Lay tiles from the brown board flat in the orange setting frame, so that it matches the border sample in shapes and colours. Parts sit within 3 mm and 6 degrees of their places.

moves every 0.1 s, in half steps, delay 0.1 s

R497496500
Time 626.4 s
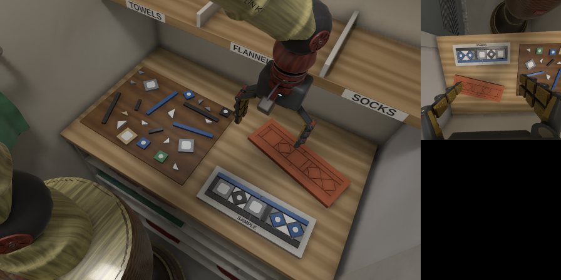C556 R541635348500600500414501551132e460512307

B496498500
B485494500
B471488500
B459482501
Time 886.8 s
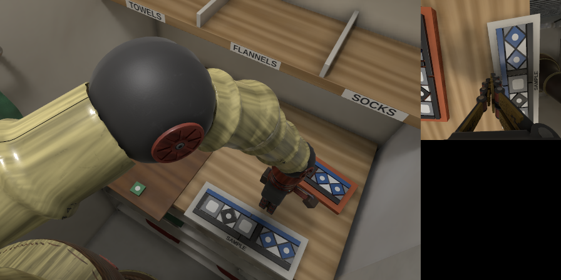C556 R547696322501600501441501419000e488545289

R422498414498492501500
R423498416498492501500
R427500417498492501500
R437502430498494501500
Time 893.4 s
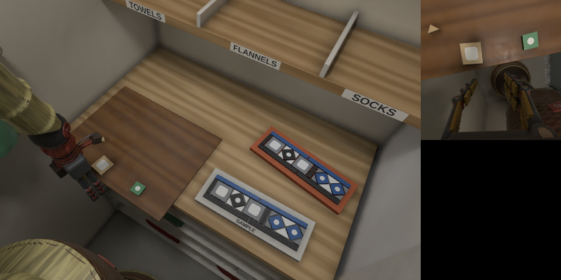C556 R418699343501600500575500434069e418531307

R505498496
hold
hold
hold
R503508503
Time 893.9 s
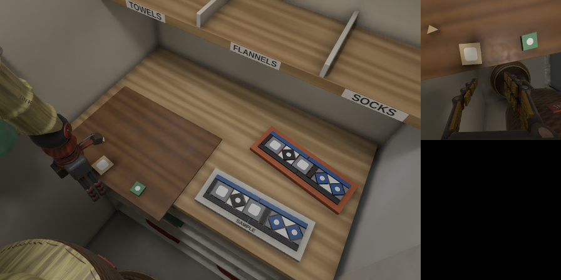C556 R419699342500600500575500434069e419531307

R506520508500498500500
R505524506
R503518500
R500510497
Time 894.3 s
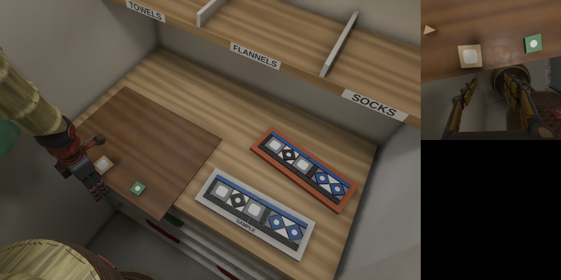C556 R420703344500600500576500435070e419535311

R500506497
R505502503
R508500509
R507496512
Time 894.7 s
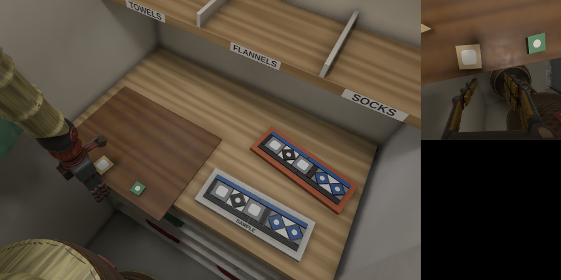C556 R420705345501600500576500435070e420536312

R509496511
R511496517
R518498529
R530498553
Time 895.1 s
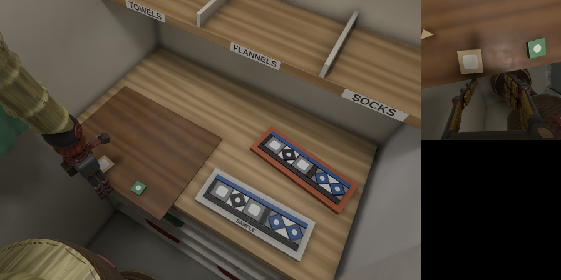C556 R422705348500600500576499435070e421537314

R541496572
R546496581
R545496577
R539496566503500500500
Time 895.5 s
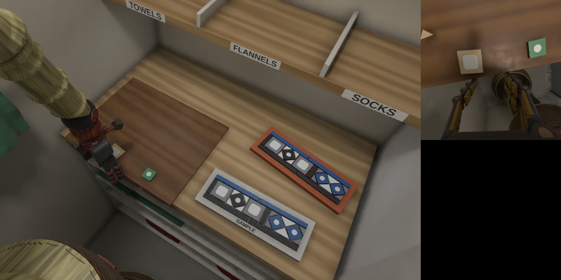C556 R431705363500600499576499435070e427541321

R532496552
R521496532
R510496515
hold
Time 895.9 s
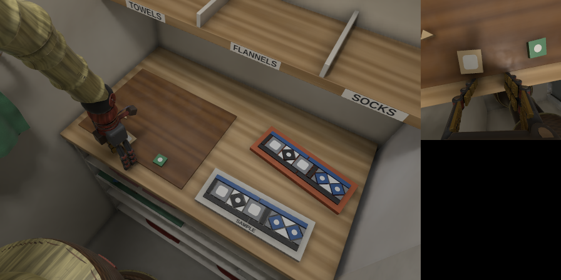C556 R436705373500600499576500435070e429543324

R503496503
hold
hold
hold
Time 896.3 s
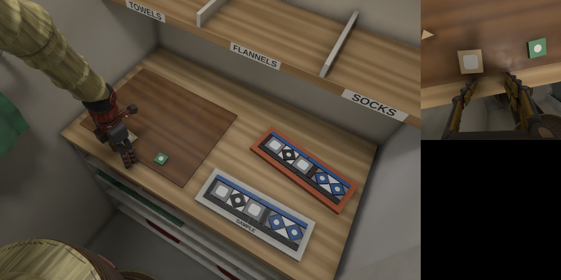C556 R436705373500600500576500434069e429543324

hold
R496486493
R492474484500500500540
R484454471
R478440461
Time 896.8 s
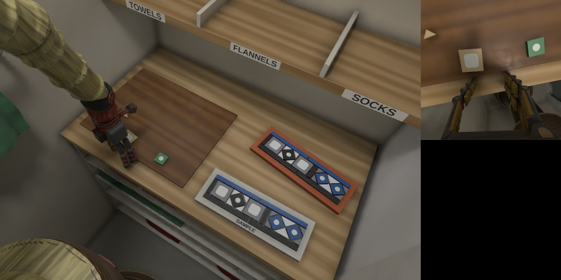C556 R435702372500600500575500434069e428539320

R474432459
R475432456
R477434459
R478440464
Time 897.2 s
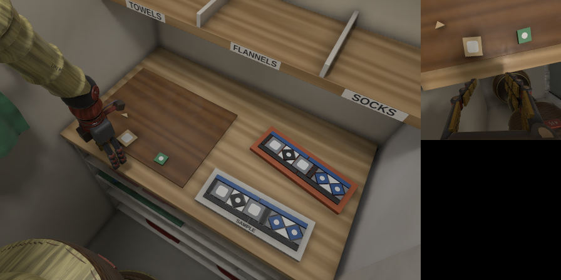C556 R430688363500600501576500434080e424528306

R484456471
R492474484
R496488493
hold
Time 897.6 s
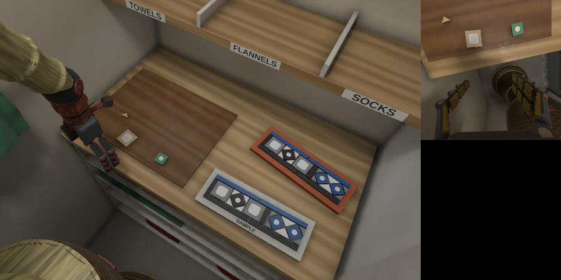C556 R427680359500600501575500434110e423524300

hold
hold
hold
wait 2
R502496496
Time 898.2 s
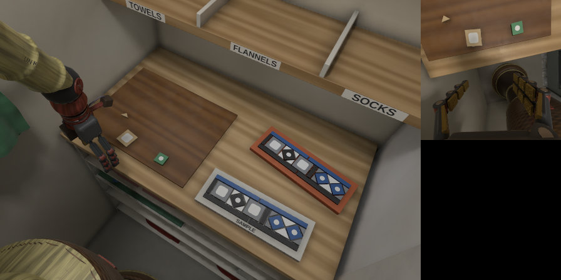C556 R427680359500600500575500434110e423524300

hold
hold
hold
hold
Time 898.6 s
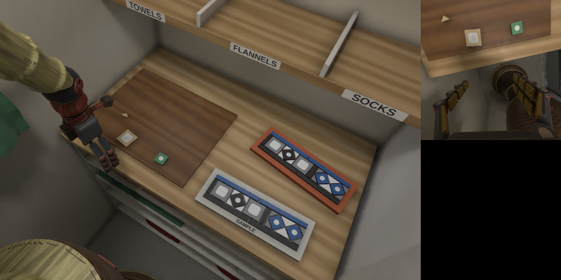C556 R427680359500600500575500434110e423523300

hold
hold
hold
hold
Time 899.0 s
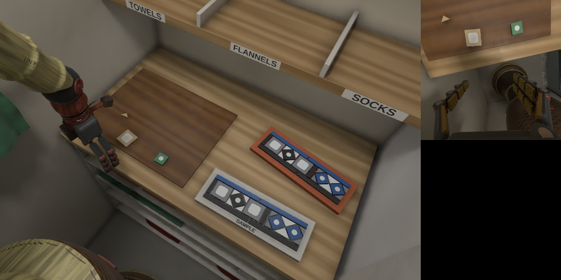C556 R427680359500600500575500434110e423523300

hold
hold
hold
hold
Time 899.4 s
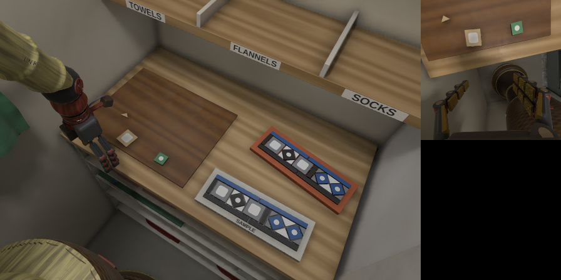C556 R427680359500600500575500434110e423523300

done
